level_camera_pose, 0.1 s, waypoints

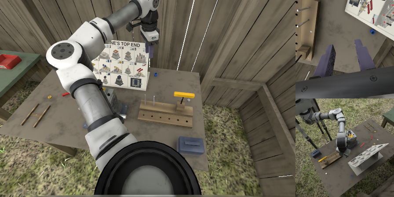R 8 395 571, 1 100 -1, -35 1 94, 37. Base. Head 0 54. Camera 693, 0 81 59, 100 0 0
R502599393501600499465501594037 B500500500 E500500

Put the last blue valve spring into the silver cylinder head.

R520599407501600499530500595037 E499500
